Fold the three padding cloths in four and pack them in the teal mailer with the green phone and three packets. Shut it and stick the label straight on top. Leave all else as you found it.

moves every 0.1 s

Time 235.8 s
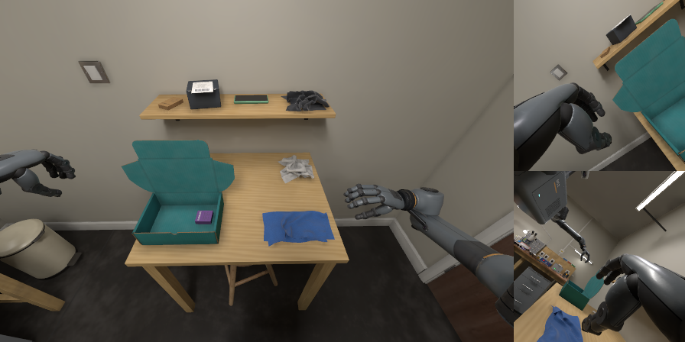C542 R578626340418558499442418499073t516502624i528591624m506591624r483592621e612589266 L380587330499597526501526403032t517477624i526429624m506429624r485429621e382542204 E500542

R499521500e500521500 L500522500e500521500
R500520500e500520500 L500520500e500521500
R500520500e500520500 L500520500e500521500
R500520500e500521500 L500520500e500520500
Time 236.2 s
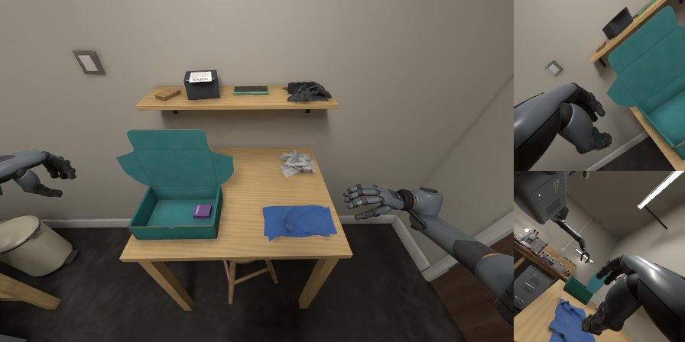C542 R577626340418557499443418499073t516502624i528591624m506591624r483592621e611590266 L380587330499597526501526403032t517477624i526429624m506429624r485429621e382542204 E500542

R500520500e500521499 L500521500e500521500
R500521500e500521499 L500520500e500521500
R500521500e500521500 L500521500e500521500
R500521500e500521500 L500521499e500521500
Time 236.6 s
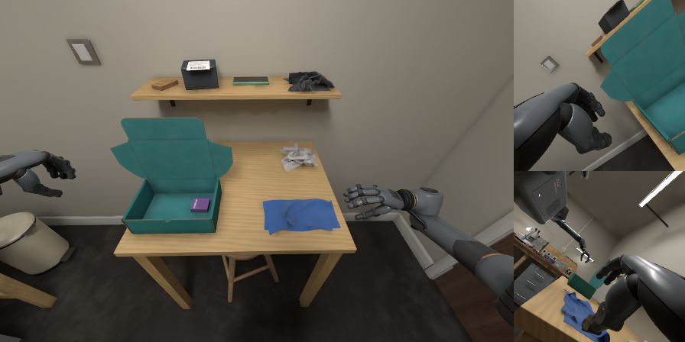C542 R578626340418558499442418499073t516502624i528591624m506591624r483592621e611590266 L380587330499597526501526403032t517477624i526429624m506429624r485429621e382542204 E500542

R500521500e500521500 L500521500e500521500
R500521500e500521500 L500521500e500521500
R500519500e501520499 L500520500e500522500
R500515500e503518498 L500515500e500522499
